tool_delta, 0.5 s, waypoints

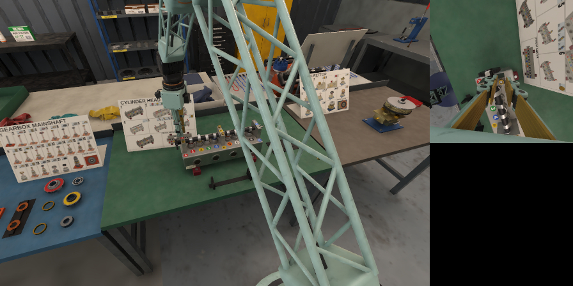R -171 609 740, 0 100 0, 12 0 99, 24. Base. Head -16 43. Camera 1621, 0 68 73, 100 0 0

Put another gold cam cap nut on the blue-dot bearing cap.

R493502480500500501501 B500500500
